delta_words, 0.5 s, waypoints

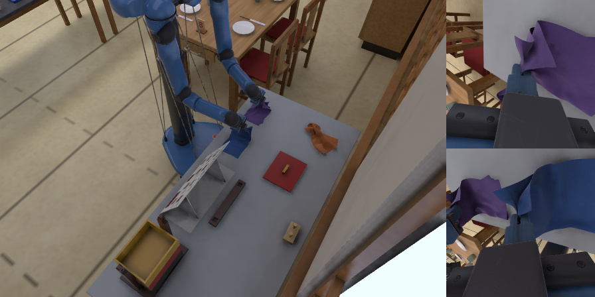R 111 1422 1160, 31 83 47, -46 56 -69, 3. L 231 1442 1381, 31 82 48, -45 57 -68, 3. Base. Camera 1531, 0 82 58, 100 0 0

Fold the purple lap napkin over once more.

R left 21 down 22 near 31 tipnear 4 tipleft 2 close 3 L left 17 down 15 near 26 tipaway 0 open 3 B500500500
